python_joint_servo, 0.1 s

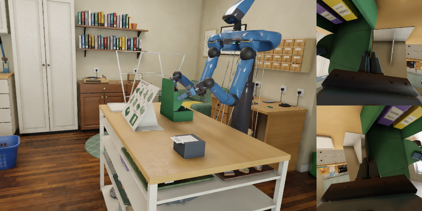R joints -11 14 110 19 -69 -19, 640 -35 1003, 71 46 -53, -54 84 0, 8. L joints 16 15 108 40 -79 -39, 640 225 1002, 72 -46 -53, 54 84 0, 8. Torso joints 655. Base. Camera 1389 1654 1309, -38 -90 -22, -93 38 5
right.servo_j([-0.195, 0.244, 1.917, 0.340, -1.201, -0.333])
right.gripper.move(0.008)
left.servo_j([0.271, 0.260, 1.891, 0.697, -1.384, -0.688])
left.gripper.move(0.008)
torso.move(0.655)
base.move(0.000, 0.000, 0.000)

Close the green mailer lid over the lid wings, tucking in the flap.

right.servo_j([-0.190, 0.246, 1.915, 0.355, -1.206, -0.346])
right.gripper.move(0.009)
left.servo_j([0.271, 0.261, 1.891, 0.700, -1.390, -0.689])
left.gripper.move(0.009)
